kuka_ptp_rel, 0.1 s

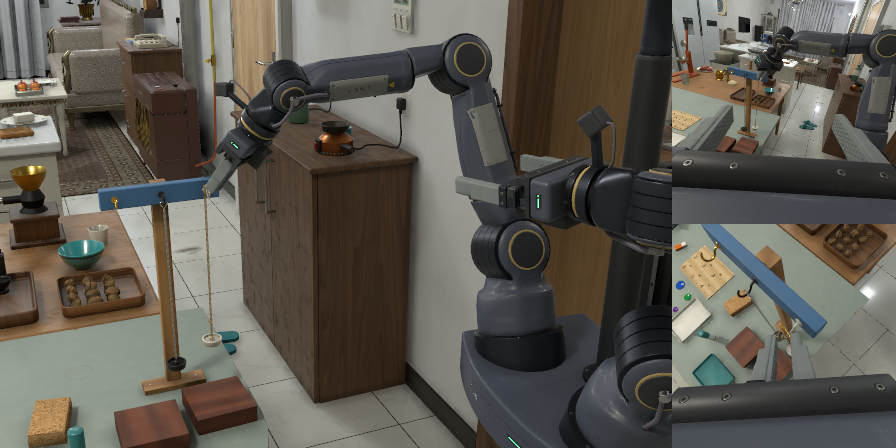R joints -1 11 -1 83 137 -56 44, 552 -378 419, 52 -31 -80, -56 -82 -4, 14. L joints -29 -36 -17 123 52 57 104, 267 107 550, 35 -93 -7, -93 -36 6, 110. Torso joints 534. Camera 739 951 832, -28 -90 -35, -96 29 0

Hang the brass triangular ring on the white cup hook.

R: PTP_REL {A1 -0.03, A2 -0.11, A3 -0.05, A4 0.39, A5 -0.25, A6 0.42, A7 0.32}
R: GRIP(11.3)
